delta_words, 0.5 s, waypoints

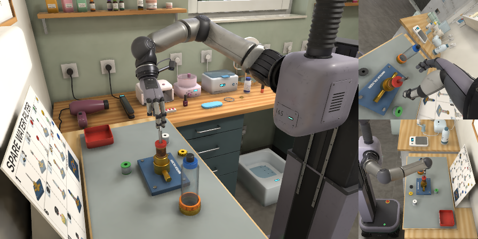R -65 323 653, 0 100 0, 28 0 -96, 63, tips 12 2 105, 20 77 105, 5 77 105, -9 34 55. Base. Camera 533, 0 45 89, 100 1 0

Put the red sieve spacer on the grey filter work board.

R right 5 down 4 near 1 ccw 1 open 1t500499500m500500500r500500500 B500500500
